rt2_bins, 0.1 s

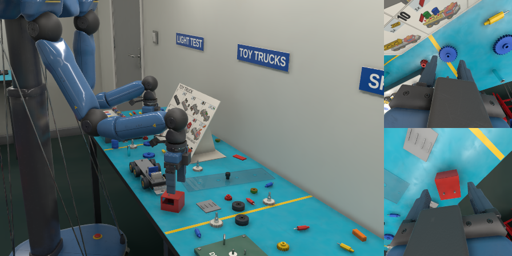R 552 -383 91, 0 0 -100, -26 -97 0, 81. L 359 217 79, 0 0 -100, -19 -98 0, 45. Base. Camera 687 -1550 668, -7 95 -31, 100 8 1

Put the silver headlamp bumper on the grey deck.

0 128 128 119 128 128 128 61 128 128 128 128 128 128 133 128 128 128
